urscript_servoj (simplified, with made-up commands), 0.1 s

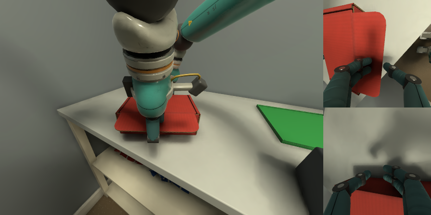R joints 101 22 -108 47 -56 43 -50, 653 11 885, 28 32 -91, -4 -94 -34, 27, tips 0 -22 146, 12 21 147, -12 21 147. L joints 127 28 -121 117 -107 47 -60, 407 13 905, 38 -1 -92, -92 2 -38, 26, tips 0 22 146, 12 -20 146, -12 -21 146. Torso joints 481. Base. Head 0 28. Camera 199 0 1064, 88 0 -47, 0 -100 0
right: servoj([1.7582, 0.3843, -1.8856, 0.8212, -0.9807, 0.7540, -0.8663])
right: rq_move(201)
right: set_thumb([0.000, -0.022, 0.146])
right: set_index([0.012, 0.021, 0.147])
right: set_middle([-0.012, 0.021, 0.147])
left: servoj([2.2113, 0.4858, -2.1114, 2.0504, -1.8683, 0.8199, -1.0515])
left: rq_move(203)
left: set_thumb([0.000, 0.022, 0.146])
left: set_index([0.012, -0.020, 0.146])
left: set_middle([-0.012, -0.021, 0.146])
set_torso([0.481])
set_base([0.000, 0.000, 0.0000])
set_head([-0.0006, 0.4900])

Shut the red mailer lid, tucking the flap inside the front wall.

right: servoj([1.7550, 0.3804, -1.8842, 0.8136, -0.9796, 0.7552, -0.8688])
right: rq_move(202)
right: set_thumb([0.000, -0.023, 0.145])
left: servoj([2.1955, 0.4516, -2.1391, 2.0574, -1.9742, 0.8316, -0.9489])
left: rq_move(201)
left: set_thumb([0.000, 0.023, 0.146])
left: set_index([0.012, -0.021, 0.146])
left: set_middle([-0.012, -0.022, 0.147])
set_head([-0.0020, 0.4899])
